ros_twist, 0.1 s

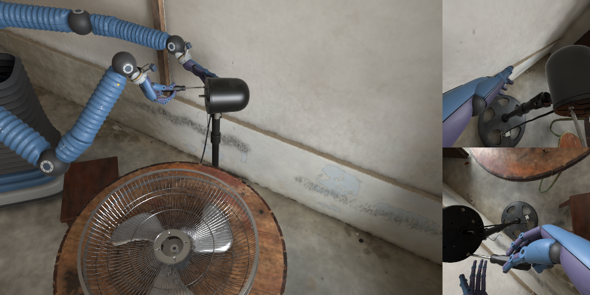R 912 -416 837, 84 42 -36, -16 -44 -89, 16, tips 14 26 144, 24 53 142, 6 60 143, -9 35 58. L 1046 -357 763, -11 -87 -49, -88 -15 45, 5, tips 62 -120 84, 26 -137 132, -5 -143 138, -21 -132 135. Camera 765 -1476 1616, 23 65 -73, 96 -29 5

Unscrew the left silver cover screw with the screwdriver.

right_twist: {linear: {x: 0.008, y: -0.002, z: 0.000}, angular: {x: 0.00, y: 0.00, z: 0.00}}
right_gripper: {position: 0.002}
right_thumb: {thumb_x: 0.000, thumb_y: 0.000, thumb_z: 0.000}
right_index: {index_x: 0.000, index_y: 0.000, index_z: 0.000}
right_middle: {middle_x: 0.000, middle_y: 0.000, middle_z: 0.000}
right_ring: {ring_x: 0.000, ring_y: 0.000, ring_z: 0.000}
left_twist: {linear: {x: 0.000, y: 0.000, z: 0.000}, angular: {x: 0.00, y: 0.00, z: 0.00}}
left_gripper: {position: 0.005}
left_thumb: {thumb_x: 0.000, thumb_y: 0.000, thumb_z: 0.000}
left_index: {index_x: 0.000, index_y: 0.000, index_z: 0.000}
left_middle: {middle_x: 0.000, middle_y: 0.000, middle_z: 0.000}
left_ring: {ring_x: 0.000, ring_y: 0.000, ring_z: 0.000}
